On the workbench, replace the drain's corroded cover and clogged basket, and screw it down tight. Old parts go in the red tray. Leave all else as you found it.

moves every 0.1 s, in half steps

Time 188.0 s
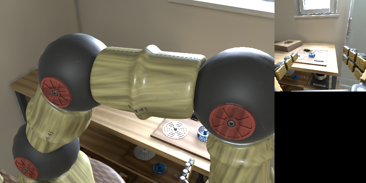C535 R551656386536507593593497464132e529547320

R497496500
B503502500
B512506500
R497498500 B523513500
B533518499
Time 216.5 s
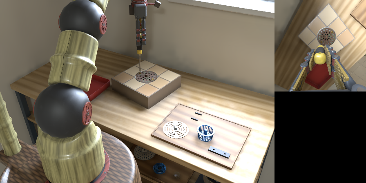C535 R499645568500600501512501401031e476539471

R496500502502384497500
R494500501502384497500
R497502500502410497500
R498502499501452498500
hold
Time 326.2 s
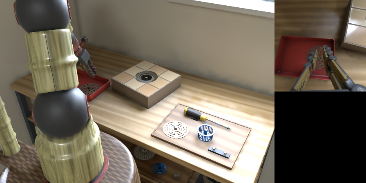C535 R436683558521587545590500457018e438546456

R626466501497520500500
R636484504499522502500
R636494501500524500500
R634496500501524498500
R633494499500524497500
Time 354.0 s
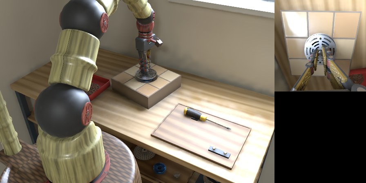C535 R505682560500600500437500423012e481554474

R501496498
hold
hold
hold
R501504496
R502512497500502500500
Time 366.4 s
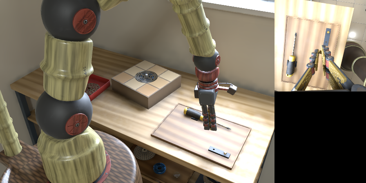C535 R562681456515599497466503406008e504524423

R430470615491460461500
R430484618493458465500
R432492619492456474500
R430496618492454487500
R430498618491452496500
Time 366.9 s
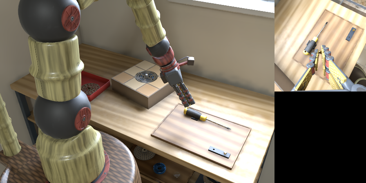C535 R543675489545589502507498400007e484528434

R430498615490450500500
R430498615490450500500
R429496617490450500500e474520558
R427498615490452503500e474526558
R429498617490452507500
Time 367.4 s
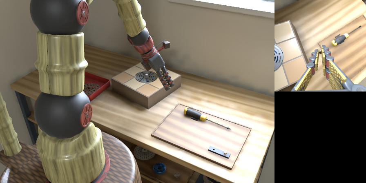C535 R525675520543590511548488413007e476532448

R432498612487456515500
R435498608482458524500
R436498607482460531500
R434498610480462537500
R432498606480466537500
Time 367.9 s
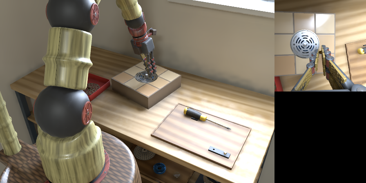C535 R508676549520598508577489438007e476539465

R436500597483472533500
R449508576489478524500
R466520552495486516500
R484526528499492512500
R496516509
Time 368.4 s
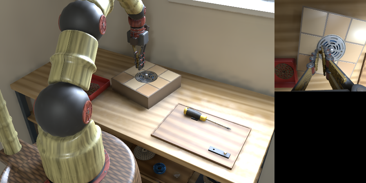C535 R496679567502600499588498452007e476556478

hold
hold
hold
hold
hold
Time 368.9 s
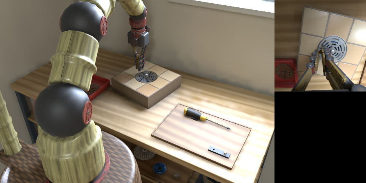C535 R496681567500600499588500453007e477557479

R504496495
R505496494
R504496495
hold
hold
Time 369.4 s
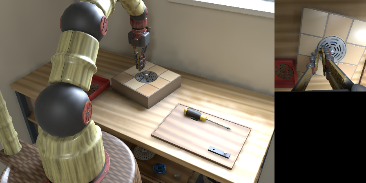C535 R497681567500600499588500453007e477557478

R500504497501496498500
R500512497501492498500
R500516497
R500514497500496500500
hold
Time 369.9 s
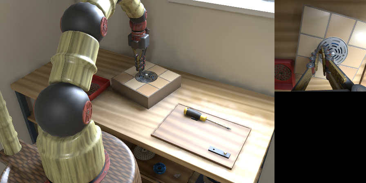C535 R497684567500600500590499456007e477559479

R501500496
hold
hold
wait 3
R499494494
hold
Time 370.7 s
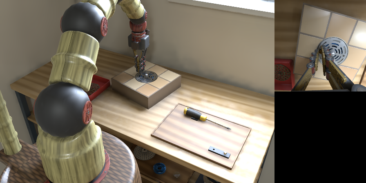C535 R497685567500600500590499456007e477559479

hold
hold
hold
R501498498
R501500498
R500502497
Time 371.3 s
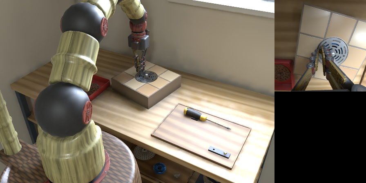C535 R497685567500600499590499456007e477559479

R500502497
R500502497
R501502498
R502502497
R501502496
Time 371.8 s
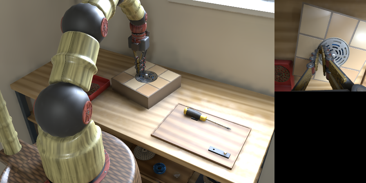C535 R497687567500600500590499456007e477560480

R501504496
R500504497
R500504497
R500496497
hold
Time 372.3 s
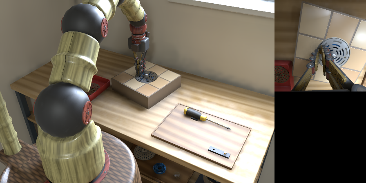C535 R497688567500600500590499456007e477561480

hold
hold
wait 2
R501496498502550501500
R501496498502600501500
R501496498502624501500
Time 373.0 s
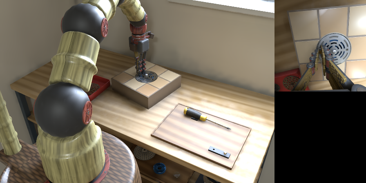C535 R497688567500600500571500430007e477561480

R501496498500626500500
R501496498500626500500
R501496498502628501500
R502496497502628501500
R502496497502626501500
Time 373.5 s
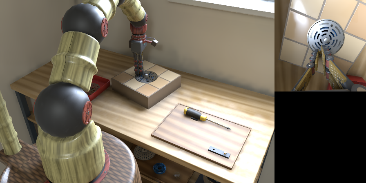C535 R497688567500600500457500409007e477561480

R502496497500626500500
R502496497500626500500
R502496497502628501500
R502496497502628501500
R502496497502628501500
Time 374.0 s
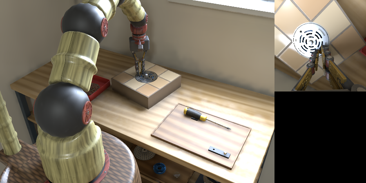C535 R497688567500600500400500499007e478561480

R501496496500626500500
R501496496500626500500
R500496497500626500500
R500496497502628501500
R500496497502628501500
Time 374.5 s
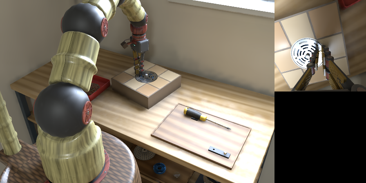C535 R497688567500600500455500589007e478561480

R500496497500628500500
R500496497500626500500
R500496497500626500500
R500496497500628500500
R500496497500628500500
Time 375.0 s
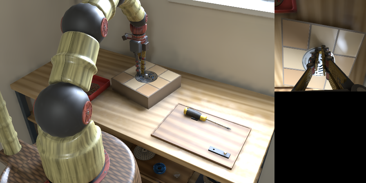C535 R497688567500600499560500580007e477561480

R501496498502628501500
R501496498500628500500
R501496498500620500500
R501496498500578500500
hold
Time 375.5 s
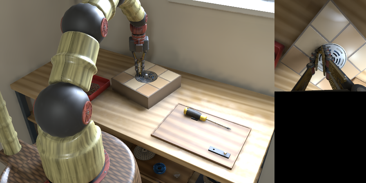C535 R497688567500600499600500502007e477561480

R501496498501506498500
hold
hold
R501494498500494500509
R501494498500490500500
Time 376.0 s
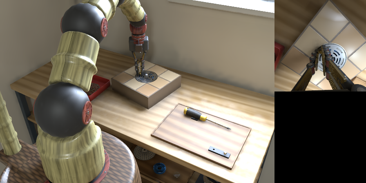C535 R497688567500600499600500502007e477561480

R501492498502490501500
R501492498502482501500
R502488497501446498500
R501486496501406498500
R502486497501384498500
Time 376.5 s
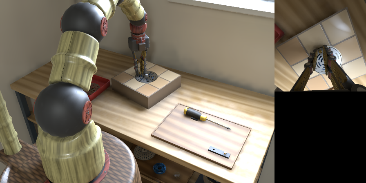C535 R497686567500600500588500547017e477560480

R502490494500380500500
R501494496500380500500
R501494496500380500500
R501496496498380499500
R501496496498382499500
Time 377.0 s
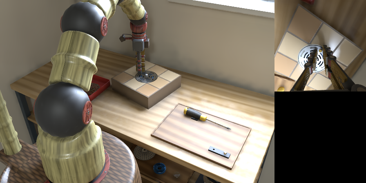C535 R497686567500600500502500600016e477560479

R500496497500382500500
R501496498500380500500
R502494497500380500500
R501496496500382500500
R501494498500382500500
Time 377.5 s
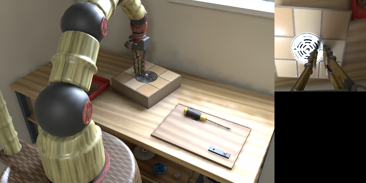C535 R497686567500600500420500560016e477560479

R501496498500380500500
R501496498500380500500
R500496497501382498500
R500494497501382498500
R500494497500380500500
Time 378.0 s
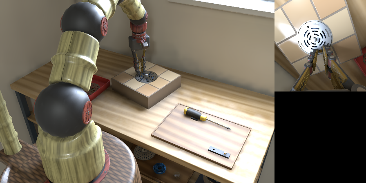C535 R497686567500600500413500451016e477560479

R500498497500380500500
R498500499500380500500
R498502499500382500500
R500500497501382498500
R500502497501382498500
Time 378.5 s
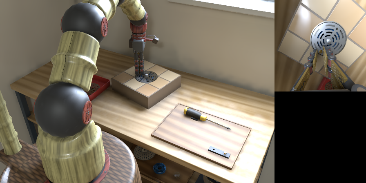C535 R497687568500600500499500400016e477561480

R498500496500388500500
R500500497500426500500
R501496496
R501496496
hold
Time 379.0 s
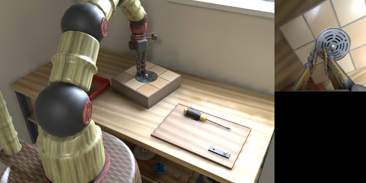C535 R497687567500600500541500409017e477561480

R500496497500500500491
R500496497500504500500
R502496497500508500500
R502496497500510500500
R502494497500516500500
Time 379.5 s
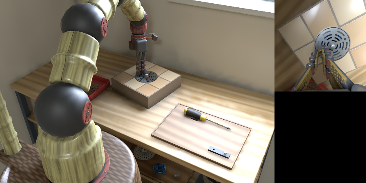C535 R497687567500600499536499407008e477561480

R501494498502552501500
R502494497502592501500
R502494497500616500500
R502494497500620500500
R502494497501620498500
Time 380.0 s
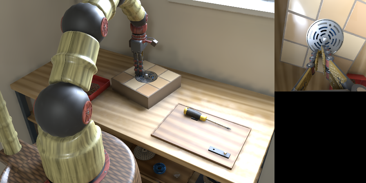C535 R497687567500600500453500412008e478561480

R502494497501620498500
R502494497500620500500
R502494497502618501500
R502494497502618501500
R502494497502620501500
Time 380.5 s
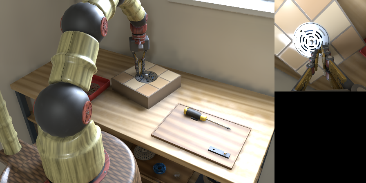C535 R497687567500600500400500496008e477561480

R502494497500620500500
R502494497500620500500
R501494496500620500500
R501494496502620501500
R501494496502618501500
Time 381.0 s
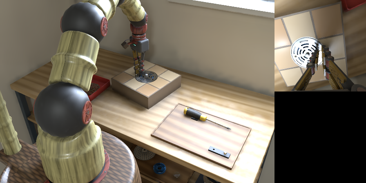C535 R497688567500600500439500579008e478561480

R501494496500618500500
R500494497500620500500
R500494497500620500500
R500494497500620500500
R501494498500618500500
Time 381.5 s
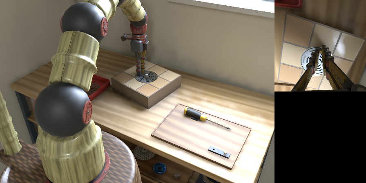C535 R497688567500600499548501588008e477561480

R501494498501618498500
R501494498501620498500
R501494498500620500500
R501494498502612501500
R501494498502572501500
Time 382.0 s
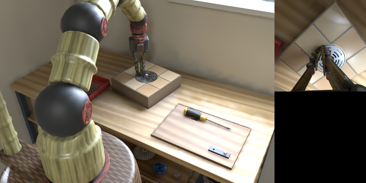C535 R497688567500600499599500514008e477561480

R501494498501530498500
hold
hold
R502494497500494500509
R502492497500490500500
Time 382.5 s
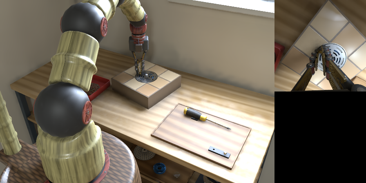C535 R497688567500600499600500502008e477561480

R502492497500490500500
R502490497503482500500
R499492494500446500500
R498492493500406500500
R498490496500386500500
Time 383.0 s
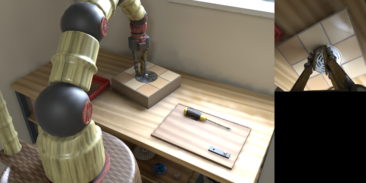C535 R497686567500600500588500547017e477560479

R501490496500382500500
R502492497500380500500
R502494497500380500500
R501496496500382500500
R501496496501382498500
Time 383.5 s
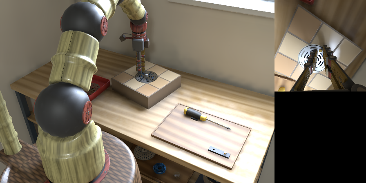C535 R497685567500600500513500599017e477560479

R501496496501380498500
R501496498500380500500
R501496498500380500500
R501496498500382500500
R502496497500382500500
